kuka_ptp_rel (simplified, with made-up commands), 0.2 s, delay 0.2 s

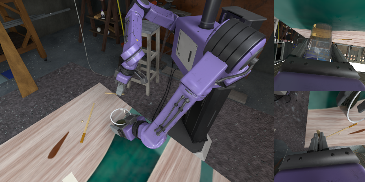R joints 118 -5 70 83 76 88 -91, 479 110 898, 31 -6 -95, 48 87 10, 8. L joints 145 29 -15 120 95 -55 -143, 492 245 839, 50 -71 -50, 82 57 0, 79. Torso joints 639. Camera 488 658 1398, -12 -73 -68, -98 17 -1

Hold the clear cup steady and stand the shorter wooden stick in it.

R: PTP_REL {A1 -1.09, A2 -2.77, A3 2.83, A4 -6.88, A5 2.51, A6 1.63, A7 2.49}
R: GRIP(0.5)
L: GRIP(77.2)
